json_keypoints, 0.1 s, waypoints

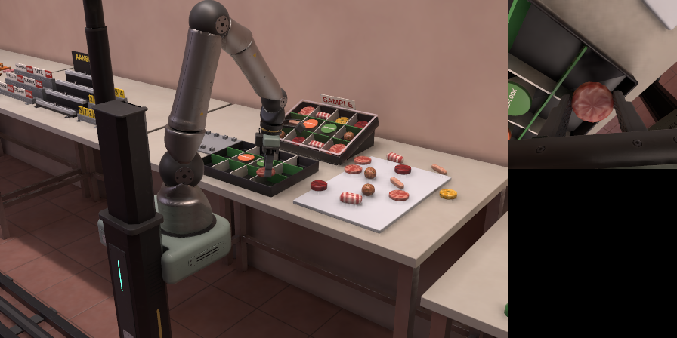R 370 0 66, -7 7 -99, -70 -72 0, 52. Base. Camera -831 -1109 762, 66 64 -39, 69 -72 -3
{"arm": {"points": [379.0, -9.3, 185.1, 395.0, 25.3, 65.9, 345.1, -25.9, 65.8]}, "base": [0.0, 0.0, 0.000]}

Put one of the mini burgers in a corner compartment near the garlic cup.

{"arm": {"points": [378.7, -11.1, 159.7, 395.0, 23.5, 40.5, 345.9, -27.6, 40.1]}, "base": [0.0, 0.6, 0.000]}
